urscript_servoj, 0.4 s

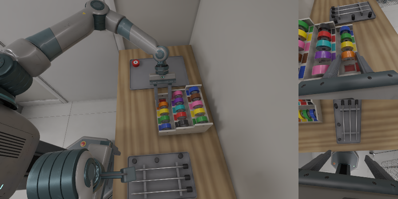R joints 98 18 -79 119 -77 97 -77, 442 -5 1061, 0 0 -100, 0 -100 0, 128. L joints 80 69 -99 93 125 -53 -74, 586 360 861, 12 -63 -77, -98 -18 -1, 55. Torso joints 690. Base. Camera 575 7 1556, -8 47 -88, 99 11 -3
servoj([1.7137, 0.3054, -1.3858, 2.0797, -1.3406, 1.7017, -1.3393]) # right
rq_move(0) # right
servoj([1.4044, 1.2059, -1.7336, 1.6291, 2.1902, -0.9331, -1.2934]) # left
rq_move(146) # left
set_torso([0.690])
set_base([0.000, 0.000, 0.0000])

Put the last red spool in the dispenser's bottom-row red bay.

servoj([1.7146, 0.3050, -1.3853, 2.0807, -1.3398, 1.7017, -1.3377]) # right
servoj([1.5505, 1.3278, -1.7625, 1.7698, 2.1316, -0.9185, -1.0804]) # left
